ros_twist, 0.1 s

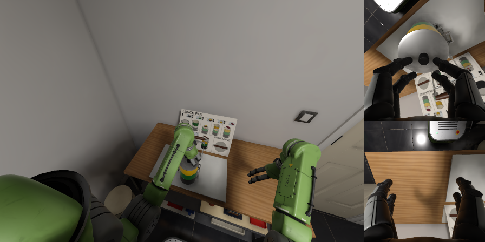R 467 -294 218, 0 0 -100, 0 100 0, 126, tips 18 -74 147, 18 74 147, -18 74 147, -18 -74 147. L 495 85 220, 23 -12 -97, 58 81 4, 41, tips 19 25 147, 18 -32 146, -18 -25 147, -18 25 147. Base. Camera 113 24 823, 72 22 -65, 29 -96 0

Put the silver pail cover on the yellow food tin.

right_twist: {linear: {x: 0.000, y: 0.000, z: 0.000}, angular: {x: 0.00, y: 0.00, z: 0.00}}
right_gripper: {position: 0.126}
right_thumb: {thumb_x: 0.000, thumb_y: 0.000, thumb_z: 0.000}
right_index: {index_x: 0.000, index_y: 0.000, index_z: 0.000}
right_middle: {middle_x: 0.000, middle_y: 0.000, middle_z: 0.000}
right_ring: {ring_x: 0.000, ring_y: 0.000, ring_z: 0.000}
left_twist: {linear: {x: 0.016, y: 0.003, z: 0.092}, angular: {x: 0.02, y: -0.06, z: -0.13}}
left_gripper: {position: 0.043}
left_thumb: {thumb_x: 0.000, thumb_y: 0.000, thumb_z: 0.000}
left_index: {index_x: 0.000, index_y: 0.000, index_z: 0.000}
left_middle: {middle_x: 0.000, middle_y: 0.000, middle_z: 0.000}
left_ring: {ring_x: 0.000, ring_y: 0.000, ring_z: 0.000}
cmd_vel: {linear: {x: 0.000, y: 0.000}, angular: {z: 0.00}}
